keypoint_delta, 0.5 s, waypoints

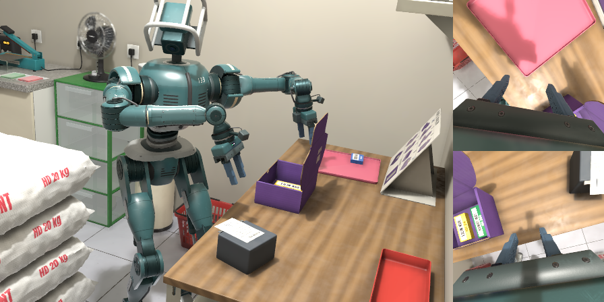R 84 596 1400, 40 91 -10, -47 10 -88, 45. L 366 593 1840, 23 97 7, 33 -1 -94, 76. Base. Camera 1569, 3 34 94, 100 -8 0

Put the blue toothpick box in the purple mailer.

R500500500 L668524586518502552427502484 B500500500
